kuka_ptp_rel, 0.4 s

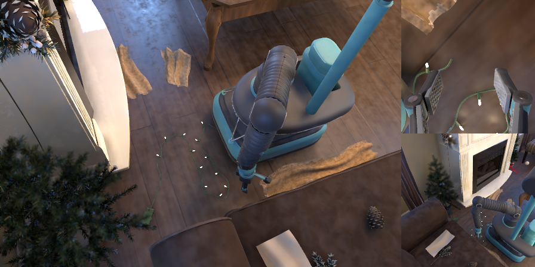R joints -50 59 129 129 15 -37, 256 308 107, -15 14 -98, 69 73 0, 63. Torso joints 84. Camera 694 669 1532, -20 -42 -89, -94 34 5

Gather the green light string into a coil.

PTP_REL {A1 -1.53, A2 0.61, A3 0.60, A4 6.82, A5 -0.09, A6 -6.27}
